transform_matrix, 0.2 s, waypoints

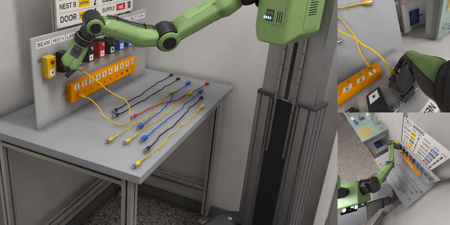R 583 -540 211, -22 -78 -58, 73 26 -63, 2, tips 19 36 106, 18 60 108, 6 45 63, -10 44 56. Base. Camera 1352 712 676, -66 -63 -40, -71 70 6
matrix: -0.650 0.727 -0.223 0.583 0.564 0.264 -0.782 -0.540 -0.509 -0.634 -0.582 0.211; gripper: 0.002; thumb: 0.019 0.036 0.106; index: 0.018 0.060 0.108; middle: 0.006 0.045 0.063; ring: -0.010 0.044 0.056
base: 0.000 0.000 0.000

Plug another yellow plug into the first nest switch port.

matrix: -0.638 0.734 -0.235 0.584 0.580 0.257 -0.773 -0.545 -0.507 -0.629 -0.589 0.212; gripper: 0.000; thumb: 0.019 0.053 0.096; index: 0.022 0.042 0.097; middle: 0.007 0.045 0.062; ring: -0.010 0.043 0.055
